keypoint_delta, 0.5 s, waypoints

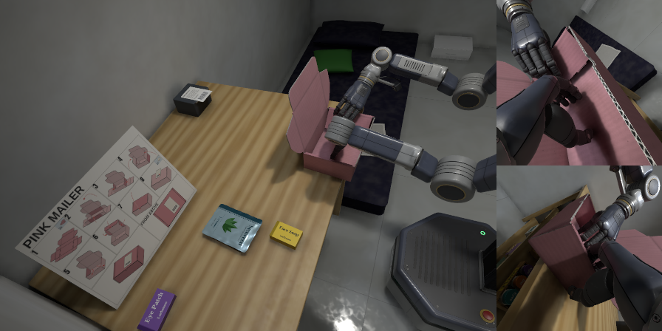R 249 796 864, -51 86 -1, -34 -21 -92, 47, tips 15 26 124, 21 91 125, 4 85 125, -13 77 122, -28 65 110. L 200 815 735, -18 98 11, -47 2 -88, 58, tips 14 -11 124, 21 -83 125, 4 -84 125, -13 -85 121, -27 -87 110. Base. Camera 1613, -10 76 65, 99 14 0

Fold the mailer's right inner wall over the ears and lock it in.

R499501503498498493503501508t500505500i500498500m500500500r501502499l500501500 L500515500497500491501503499t501501500i500501500m500501500l500500500 B500500500
